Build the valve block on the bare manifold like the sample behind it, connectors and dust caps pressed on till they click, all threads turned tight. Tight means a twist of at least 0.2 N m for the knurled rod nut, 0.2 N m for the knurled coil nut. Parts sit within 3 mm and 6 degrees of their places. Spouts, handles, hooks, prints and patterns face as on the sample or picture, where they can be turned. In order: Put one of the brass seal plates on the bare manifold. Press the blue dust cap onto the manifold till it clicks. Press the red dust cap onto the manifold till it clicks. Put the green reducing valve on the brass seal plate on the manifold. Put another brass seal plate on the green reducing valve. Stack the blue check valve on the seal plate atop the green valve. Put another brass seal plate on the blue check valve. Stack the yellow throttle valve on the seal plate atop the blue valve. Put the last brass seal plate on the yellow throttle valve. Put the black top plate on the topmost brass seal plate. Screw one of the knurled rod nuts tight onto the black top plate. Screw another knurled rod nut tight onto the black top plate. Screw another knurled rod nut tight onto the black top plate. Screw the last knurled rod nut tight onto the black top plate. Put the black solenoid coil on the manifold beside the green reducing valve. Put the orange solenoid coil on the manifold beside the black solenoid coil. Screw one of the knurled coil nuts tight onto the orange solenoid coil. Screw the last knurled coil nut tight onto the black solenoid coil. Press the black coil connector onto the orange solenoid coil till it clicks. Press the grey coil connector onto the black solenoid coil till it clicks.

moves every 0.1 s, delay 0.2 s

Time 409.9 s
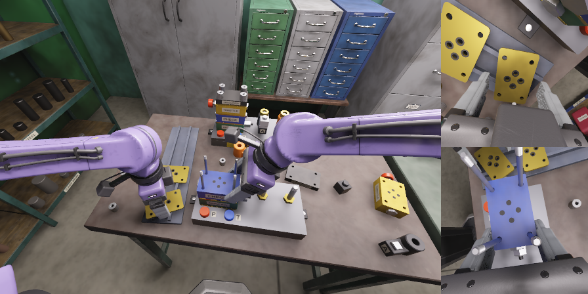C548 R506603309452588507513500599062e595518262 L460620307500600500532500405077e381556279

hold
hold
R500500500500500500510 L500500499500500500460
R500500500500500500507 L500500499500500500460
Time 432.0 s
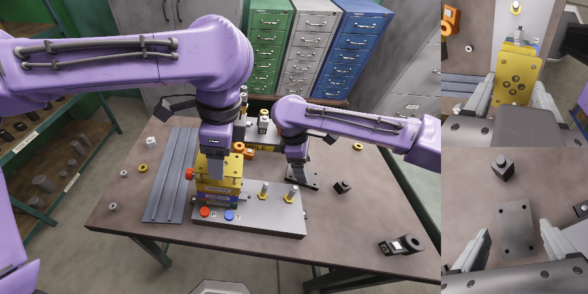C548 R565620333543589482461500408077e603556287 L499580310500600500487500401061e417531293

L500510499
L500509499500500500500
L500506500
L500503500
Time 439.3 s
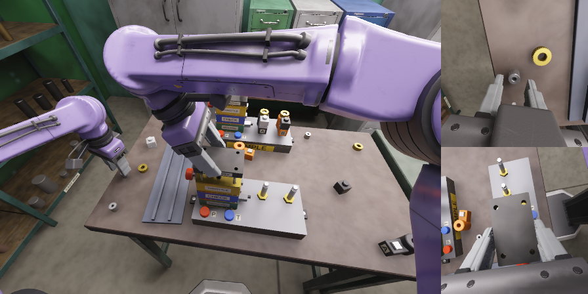C548 R498578310546589494487501401061e550523280 L421620333500600500591500459036e372563265

R500501500
R500504500
R499507500e501506506
R500509500
R500510500
R500510500
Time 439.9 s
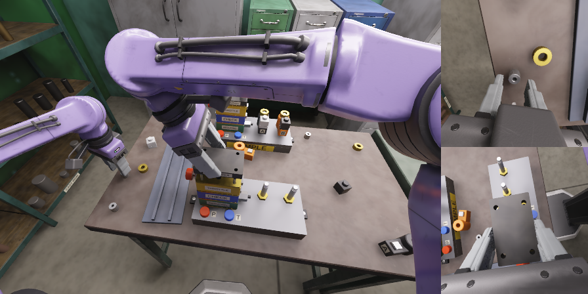C548 R498579310546589494487501401061e550524281 L421620333500600500591500459036e372563265

R500508500
hold
hold
hold
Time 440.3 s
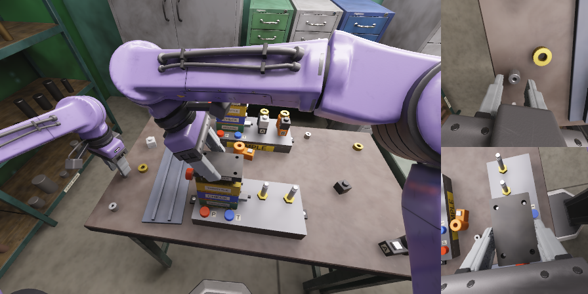C548 R498582310546589494487501401061e551526283 L421620333500600500591500459036e372563265

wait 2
R500503499
R500507499
R500509499
R500508500
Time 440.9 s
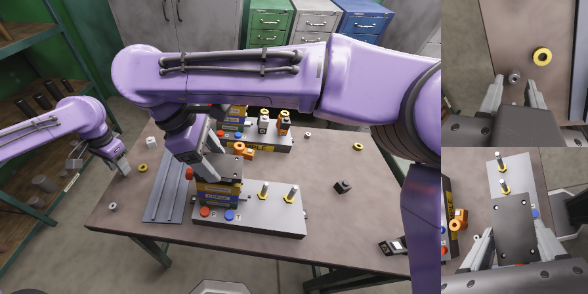C548 R498583310546589494487501401061e551526283 L421620333500600500591500459036e372563265

R500505500
hold
hold
hold
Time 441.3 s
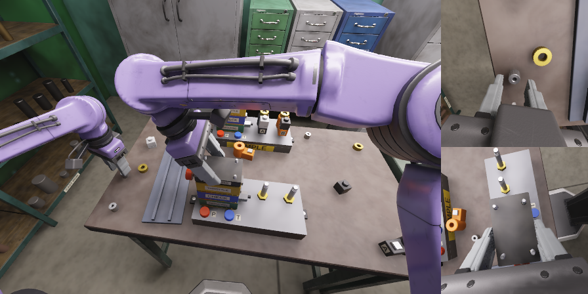C548 R498586310546589494487501401061e551527284 L421620333500600500591500459036e372563265

hold
hold
R501500500500500500510
hold
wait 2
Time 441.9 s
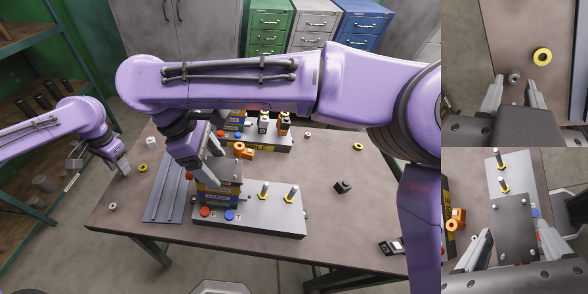C548 R498586310546589494487501401071e551527285 L421620333500600500591500459036e372563265

hold
R500500499
hold
hold
R500500500
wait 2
R500499500
R500496500e501498501 Le499501500
R500493500e501494501 Le499498500
R500489500e501490501 L500501500e499494501
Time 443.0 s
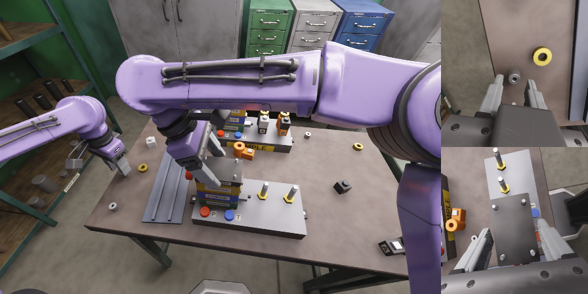C548 R498586310546589494487501401071e551527285 L421620333500600500591500459036e372563265

R500486500e501486501 Le500490501
R500483499e501483501 Le500487501
R500480500e500480500 Le500484501
R500478500e500478500 Le500482501
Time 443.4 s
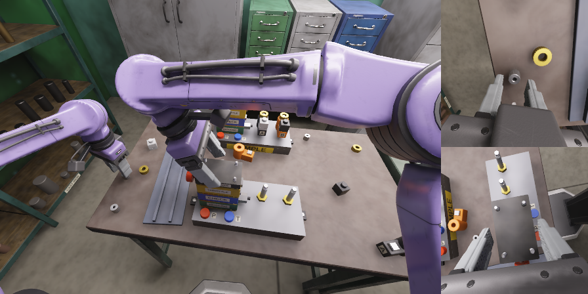C548 R498586310546589494487501401071e551528285 L421623333500600500591500459036e372564265

R500476500e500475500 Le500480502
R500474500e500474500 Le500478503
R500473500e500472500 Le501477503
R501472500e501472500 Le501476504
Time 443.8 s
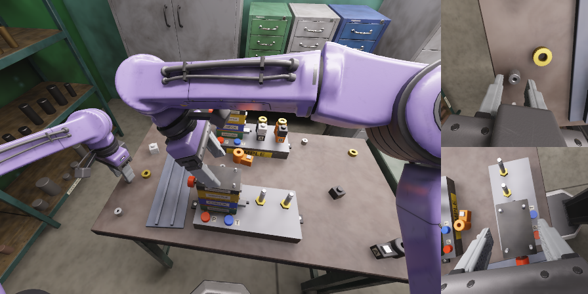C548 R498586310546589494487501401071e551528285 L421630333500600499591500459036e372566266

R501471500e501471500 Le501476504
R501471499e501471500 Le502476505
R500471499e500471500 Le502476505
R500472500e500472500 Le502475506
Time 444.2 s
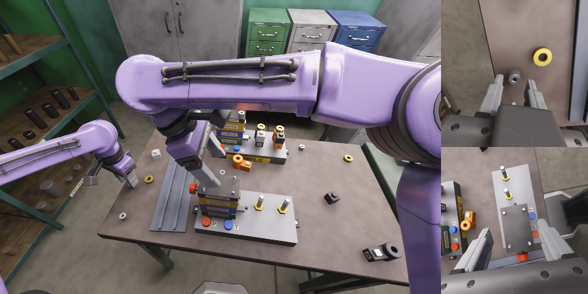C548 R498586310546589494487501401071e551528285 L421640333500600499591500459036e372567267

R500473500e500473500 Le502476506
R500475500e500475500 Le502478506
R500477500e500477500 L501499500e502480506
R500479500e500479500 Le502482505
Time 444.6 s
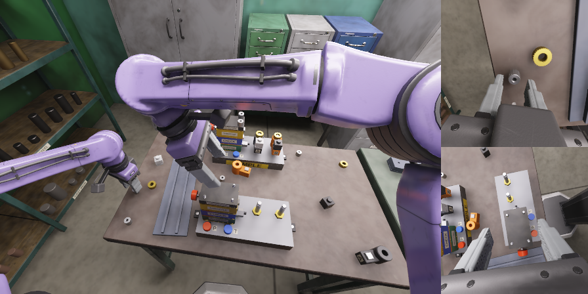C548 R498586310546589494487501401071e551528285 L421649333500600499591500459036e373568269

R500482500e500482500 Le502485504
R500485500e500485500 Le502487504
R500489500e500489500 L500499500
R500492500e500492500
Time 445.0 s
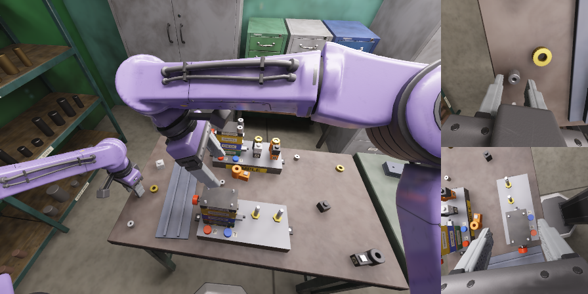C548 R498586310546589494487501401071e551528285 L421656333500600499591500459036e374569271

hold
hold
hold
hold
